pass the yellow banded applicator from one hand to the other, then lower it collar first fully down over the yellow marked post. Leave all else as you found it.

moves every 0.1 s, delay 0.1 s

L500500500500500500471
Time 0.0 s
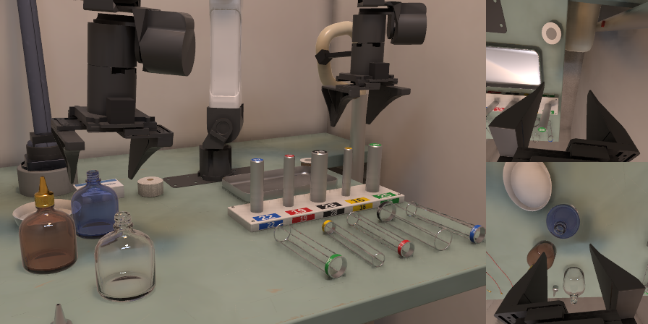C515 R457549420499600501590500544075 L555546498503600500589497545075

L499495496
L497487490
L495482477499501500500
L492481461
L489485450499501499500
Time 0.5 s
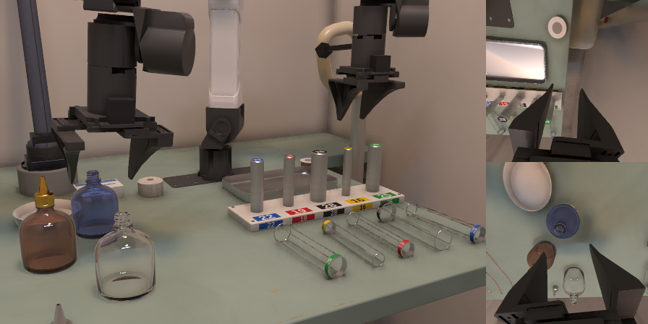C515 R457549420499600501590500544075 L553542491502600500590498544046

L487488446498501499500
L486491446498501499500
L485495446499501500500
L485499444499502500500
L486503444
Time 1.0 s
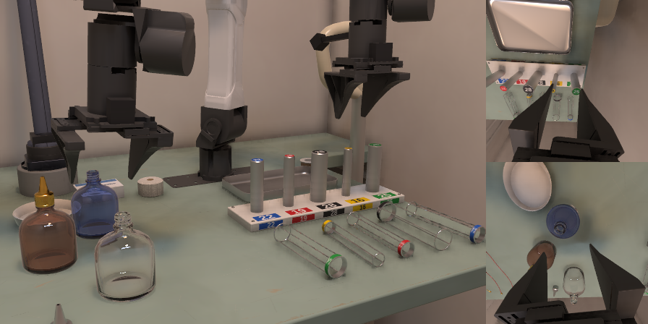C515 R457549420499600501590500544075 L546538462504600497591498541046

L486504445499501501500
L486505445499501500500
L487507446498502500500
L486511445
L488515447499501500500
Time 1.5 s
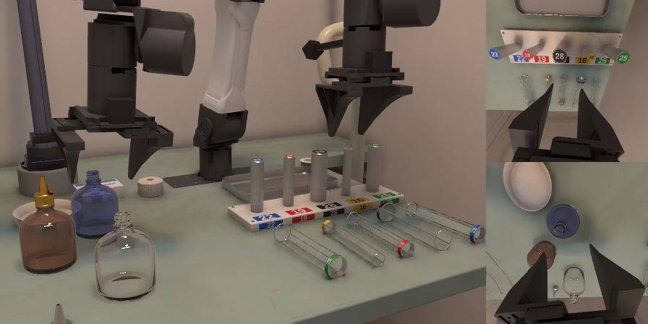C515 R457549420499600501590500544075 L540540438503600494592500539046

L488520448499501499500
L490525454499502499500
L492528463499501500500
L496527475499501500500
L499523485
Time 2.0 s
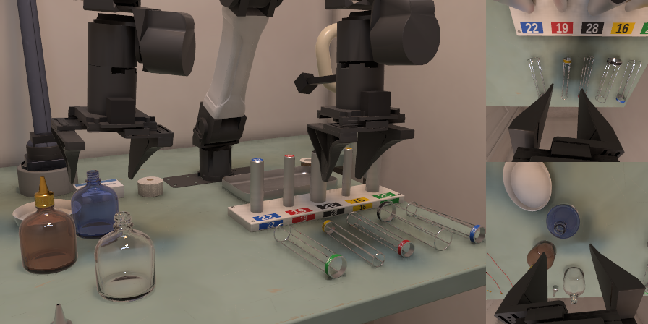C515 R457549420499600501590500544075 L534553415503600493593500537046

L500517493
hold
hold
hold
L499504499501496499500
L500506498500493499500
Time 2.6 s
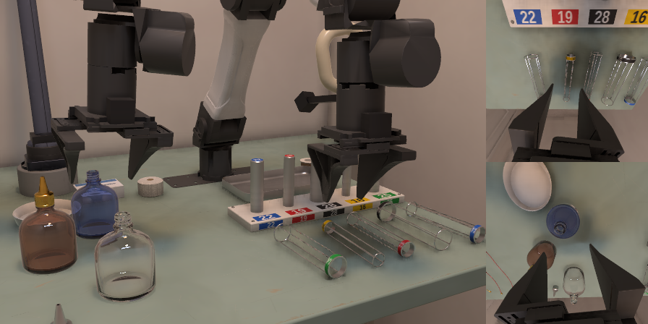C515 R457549420499600501590500544075 L534556414503600492593500537046

L501513498500492498500
L501520498500492498500
L501524499501494498500
L499525498
L500523500
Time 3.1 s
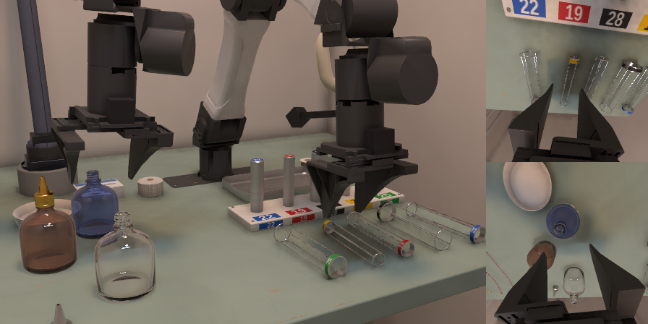C515 R457549420499600501590500544075 L535562413507599492588497547046

L500520501500499500500
L499516501
L498512500
L500508501
hold
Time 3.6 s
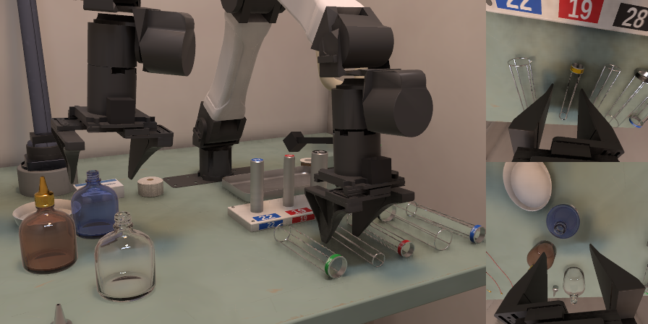C515 R457549420499600501590500544075 L534570413507599492588497548046

hold
hold
L503503503501500500465
L506504504
L504504503
hold
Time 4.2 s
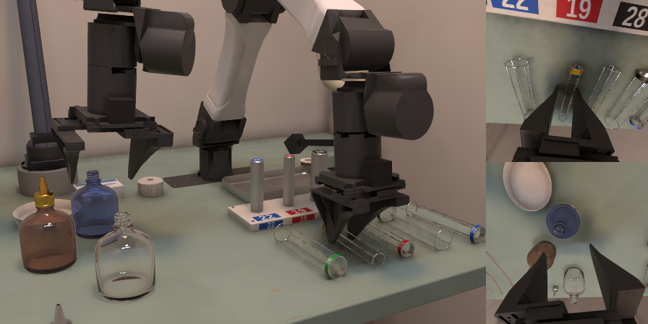C515 R457549420499600501590500544075 L535570413508599492588497548018

hold
R500498500 L501501502
R500490499500500497500 L500492502500500500497
R502480498499499494500 L498480502498500500500
R505466501498497489500 L495464504494501500500
R508454500497495485500 L490450505489502500500
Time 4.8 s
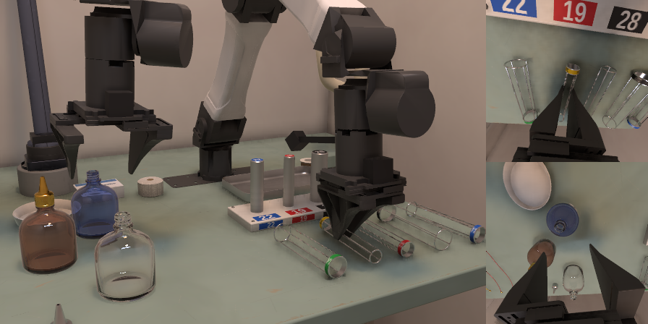C515 R458545420504600500589497546075 L535567414507599491588498548013

R511449502496492482500 L483446508483502501500
R513450505495490481500 L476450513481503502500
R512455507495489479500 L473459515481503503500
R513460506495489477500 L475466513481503502500
R514463505494489475500 L477470512481503502500
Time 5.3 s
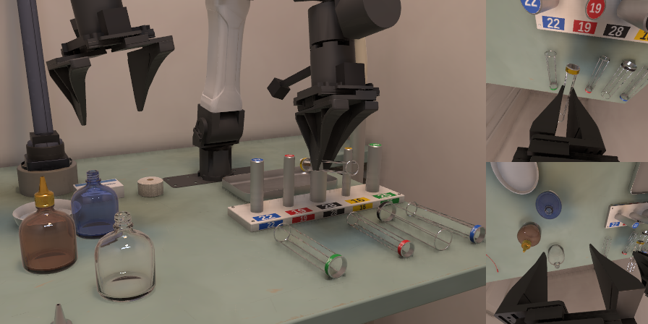C515 R463525421531595495579477557075 L526544418504594465589512544013

R515467506494489475500 L477471512480503502500
R516470507495488475500 L477473511480503502500
R516471507495488475500 L477475510480503501500
R516472507495489475500 L478477510480503501500
R516472508495489475500 L478478512480503502500
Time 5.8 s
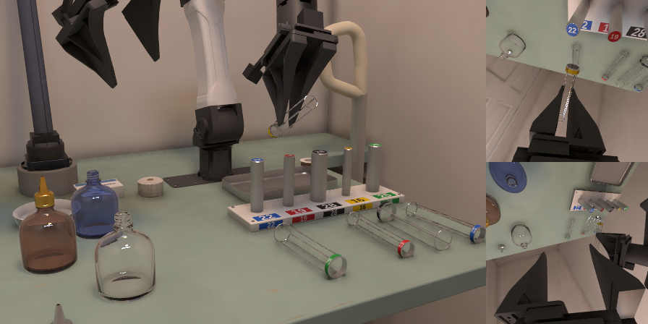C515 R471510423568573496552456573075 L515531424498578437590528532013

R517473508495489475500 L478478513480503502500
R517473508495489475500 L478478512481503502500
R517475509495489477500 L479480510482503501500
R516477510496489479500 L481482509483503501500
R515480508496491481500 L482485509485502502500
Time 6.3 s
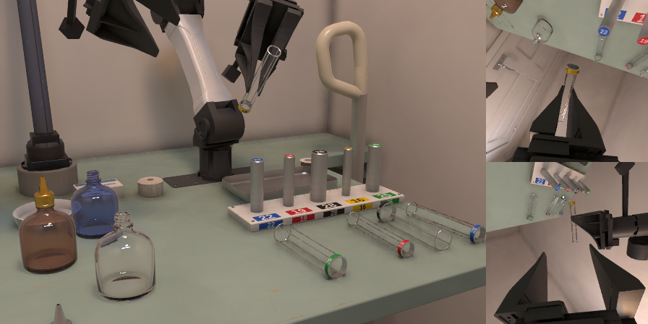C515 R479497426591540505518449584075 L504520430492553416591539516013

R514484507497493484500 L484486508487502502500
R515487505497494487500 L486488507489501501500
R517489503498495489500 L489490506490501500500
R516495505498496493500 L493494504493501500500
R514501504499498496500 L496496502
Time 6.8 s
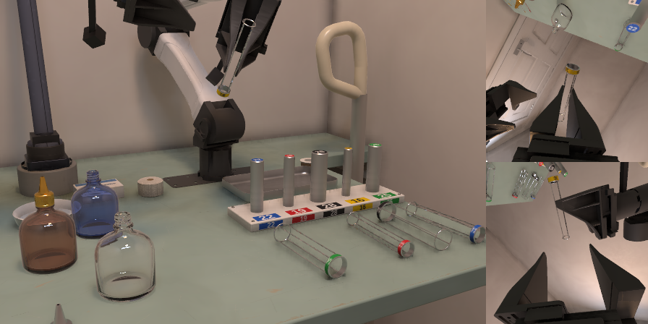C515 R487489429598516514495452587075 L497513434488534407590543505013

R509501501 L498497501498500500500
hold
R502498502
hold
R502499502500499500481
R507500504
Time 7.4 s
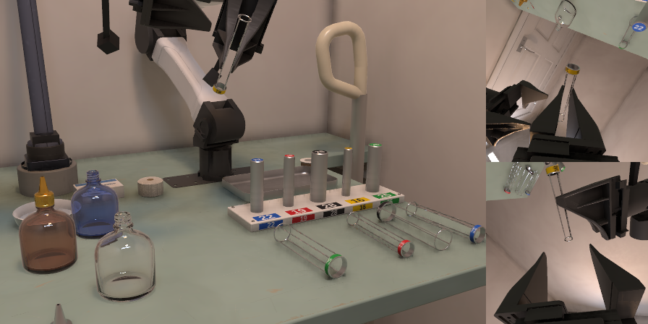C515 R491490429598513515492453588075 L496513435488532406590544503013

R514501507
R520503506499499501500
R523505506 L500499500
R522505505
R519504504500500501500
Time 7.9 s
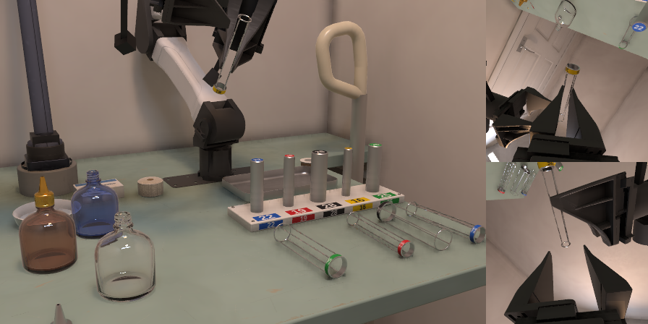C515 R499491432598513517491453588056 L496513435488532406590544503013

R514503503
R510502503
R506502502
hold
hold
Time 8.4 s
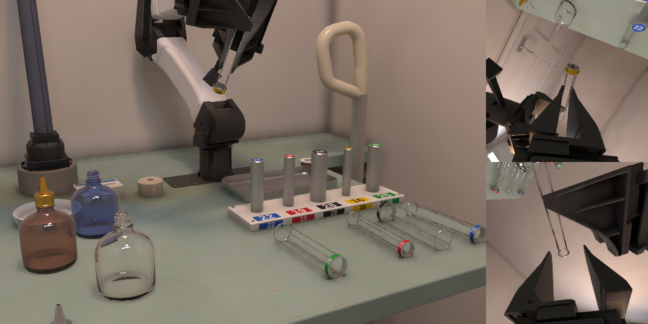C515 R504491433598514517491453588056 L496513435488532406590544503013

hold
R502505499500500502460
R503508498
R502507500
hold
R501503500501500501497
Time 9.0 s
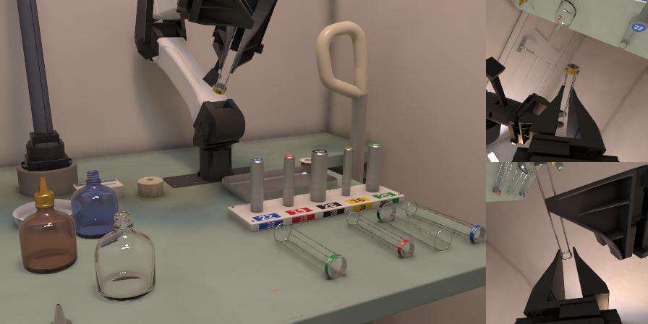C515 R504492432597515517492453588018 L496513435488532406590544503013

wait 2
L500498500499500500533
R501503500
hold
L499498500
L500498502
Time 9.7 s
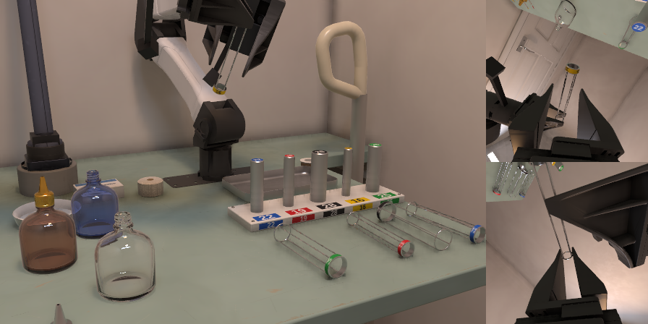C515 R504492432597515517492453588018 L496513435488532406590544503046

L503496510500499500500
R501503500500500501500 L507494520501498499500
R504504503499500500500 L519494530505492498500
R507504504498500498500 L531496537508485496500
R513503510496500495500 L539501536510481496500
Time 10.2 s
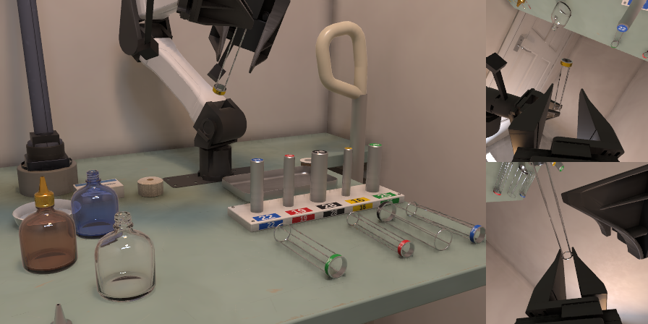C515 R505493433597515517492454588018 L502512444497537407590541513046

R518503516494500492500 L543508533512479497500
R524505523491500490500 L545512530512480497500
R529507526489501488500 L545513531512481497500
R533508529488501487500 L541512532510484497500
R535507530488501486500 L537511532508487498500
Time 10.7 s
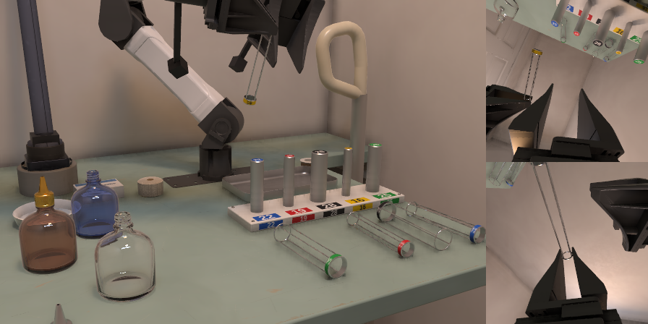C515 R514495441599504515487466593018 L523516458528552419583529547046

R534505529488501487500 L530509529506491499500
R532504527489501487500 L524508525505494500500
R529503524491501489500 L517506521503496500500
R527505521493500491500 L513506518502497501500
R524506518494500493500 L509504515501498500500
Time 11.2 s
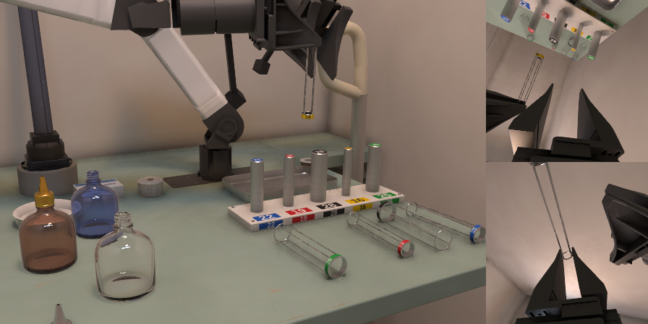C515 R530499454598487515484487598018 L538520472541559430575521562046

R521508515495500494500 L507501512
R518507511496501496500 L505500509500499500500
R516507508497501497500 L504499506
R512506506 L502499504500500500500
R509506504499500499500
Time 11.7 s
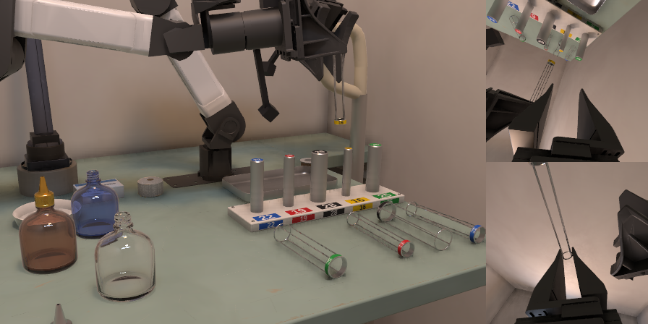C515 R540501460596479516483497599018 L541522478543560432573520565046

hold
hold
hold
R502505500
R502507499500501501500
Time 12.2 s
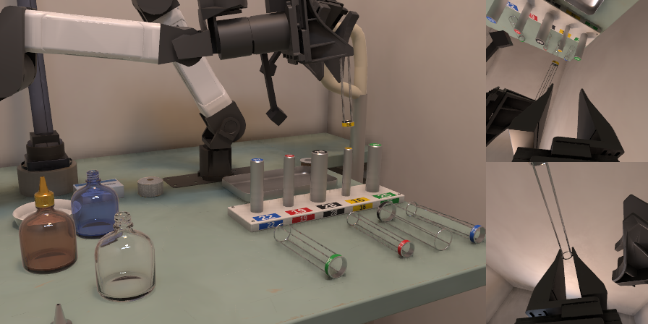C515 R542502460596478516483498599018 L541522478543560432573520565046

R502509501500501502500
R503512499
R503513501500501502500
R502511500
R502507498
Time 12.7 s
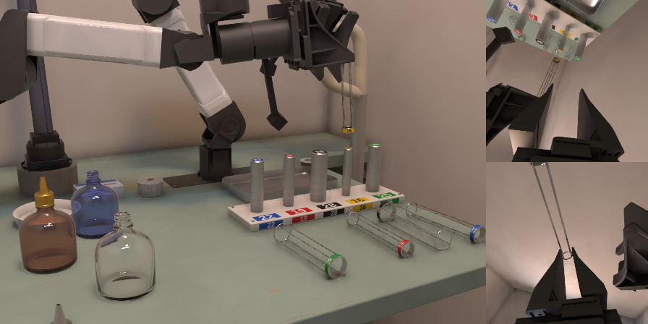C515 R543505460597480514485497599018 L541522478543560432573520565046

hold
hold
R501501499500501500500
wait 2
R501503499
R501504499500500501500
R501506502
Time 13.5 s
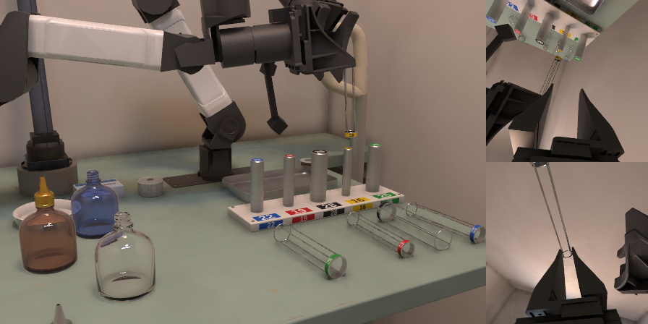C515 R543506459597480514485497599018 L541522478543560432573520565046

R501507502500500502500
R502505498
R501503501500500501500
hold
hold
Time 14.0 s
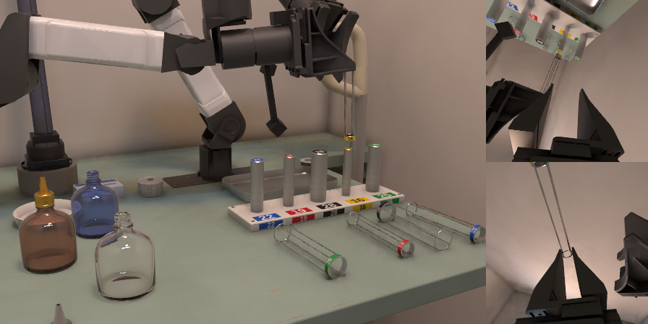C515 R543508460597482514485497599018 L541522478543560432573520565046

hold
R501505500500501501500
R502508500500501502500
R503511498
R503513499499500502500
R502514503499500503500
R502514502
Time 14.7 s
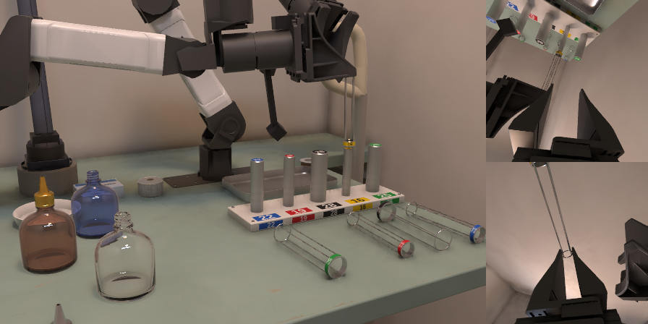C515 R544510459598484513486497599018 L541522478543560432573520565046

R503512498
R502510502500500501500
R501508502
hold
R501505499
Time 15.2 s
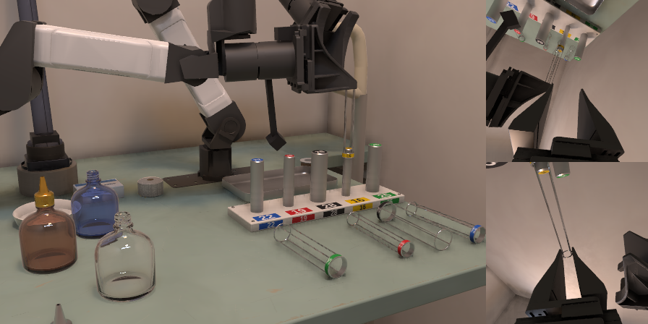C515 R544514460598486513486497599018 L541522478543560432573520565046

hold
R501506501
R501509500500500501500
R501512501
R502518502501500502500
R502521500501501502500
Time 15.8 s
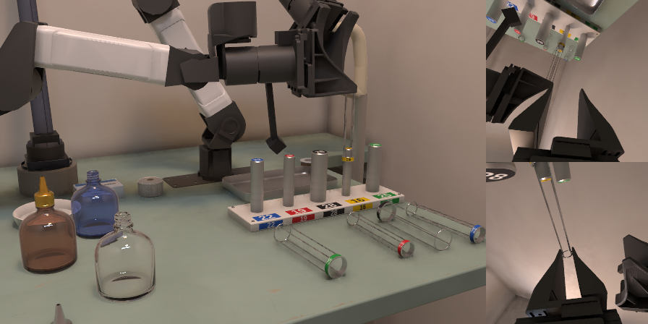C515 R545518460598488514486497599018 L541522478543560432573520565046

R502523498
R501524498501501501500
R501524499
R501523498501501500500
R500520500
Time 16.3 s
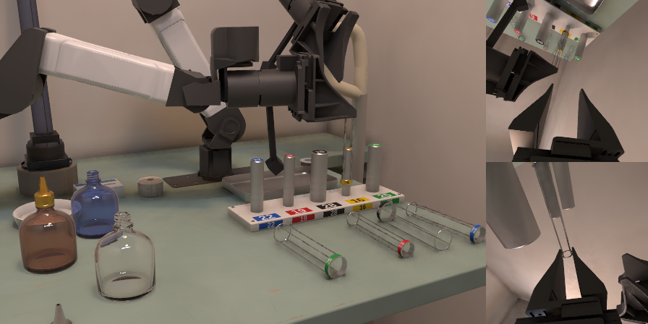C515 R545528460599489513487495599018 L541522478543560432573520565046

R501517497
R500512501
R500509500
R501508497
hold
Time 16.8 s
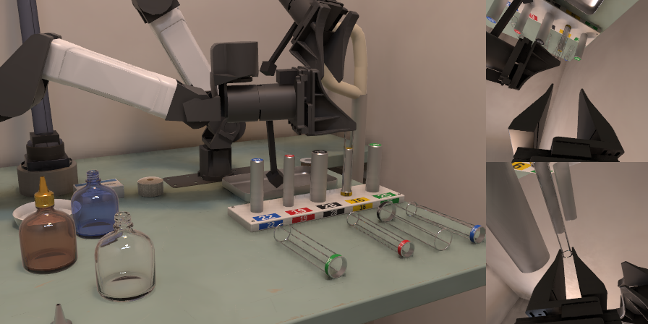C515 R545531459598488512487495599018 L541522478543560432573520565046

hold
R500508500500501501528
hold
R501509497
hold
R500506500
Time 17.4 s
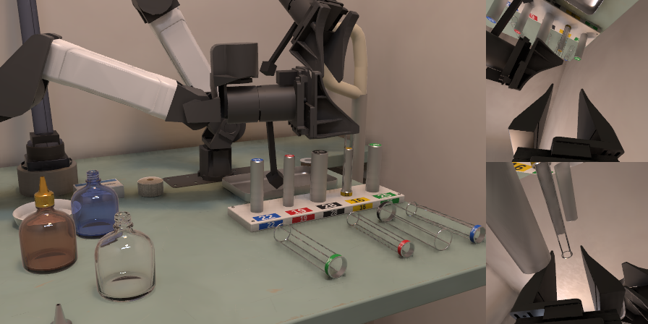C515 R545532459599488512487495599046 L541522478543560432573520565046

R499499499
R496493500
R489483497
R483473494
R476466496501500499500
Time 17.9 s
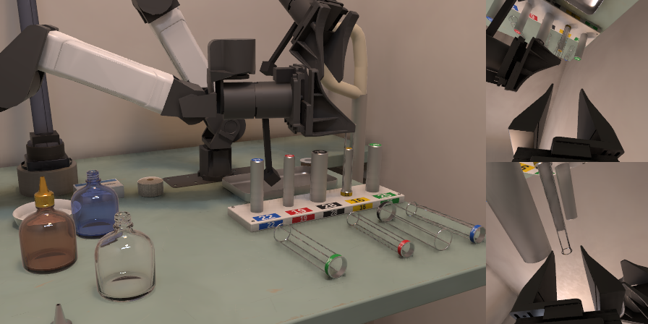C515 R542528459599491512487496599046 L541522478543560432573520565046

R473466494
R473471496
R476479495
R481486494
R486491497
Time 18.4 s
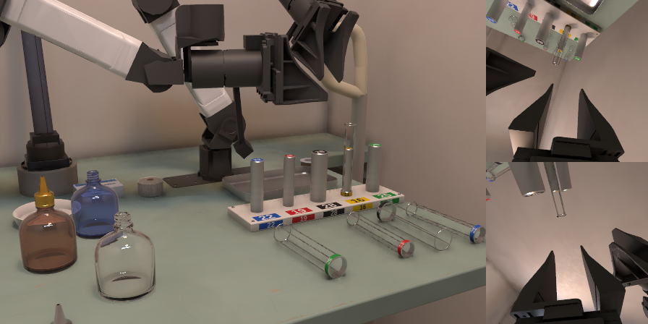C515 R530518457599489512487495599046 L541522478543560432573520565046

R492493496
hold
hold
hold
hold
